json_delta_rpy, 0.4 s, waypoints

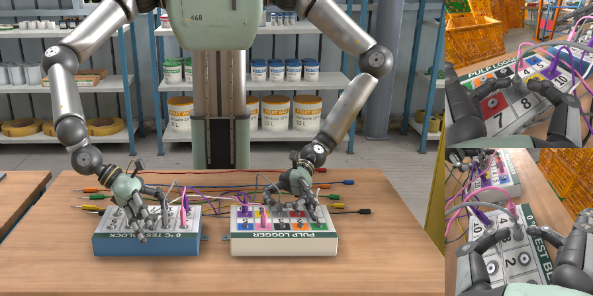R 593 -117 95, 17 81 -56, 98 -19 1, 25, tips 0 -23 129, 23 99 132, 0 20 131, -23 97 133. L 528 171 80, 83 -51 -24, -54 -84 -10, 25, tips 0 22 129, 23 -103 129, 0 -20 131, -23 -98 134. Base. Camera 1562 67 671, -92 -3 -38, -3 100 -2

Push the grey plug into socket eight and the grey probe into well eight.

{"right": {"position": {"x": -1.9, "y": 2.3, "z": -0.1}, "rotation": {"roll": 0.2, "pitch": -0.2, "yaw": -0.1}, "grip": 0.19, "thumb": {"thumb_x": 0.0, "thumb_y": -0.3, "thumb_z": 0.4}, "index": {"index_x": 0.0, "index_y": 1.9, "index_z": -1.9}, "middle": {"middle_x": 0.0, "middle_y": 0.1, "middle_z": -0.1}, "ring": {"ring_x": 0.0, "ring_y": 5.4, "ring_z": -4.5}}, "left": {"position": {"x": 0.0, "y": 7.5, "z": 0.2}, "rotation": {"roll": 0.3, "pitch": -0.2, "yaw": 0.9}, "thumb": {"thumb_x": 0.0, "thumb_y": -0.1, "thumb_z": 0.1}, "index": {"index_x": 0.0, "index_y": -0.1, "index_z": 0.4}, "middle": {"middle_x": 0.0, "middle_y": -0.1, "middle_z": 0.1}, "ring": {"ring_x": 0.0, "ring_y": -13.2, "ring_z": -13.6}}, "base": {"forward": 0.3, "left": -0.1, "turn_left": 0.0}}
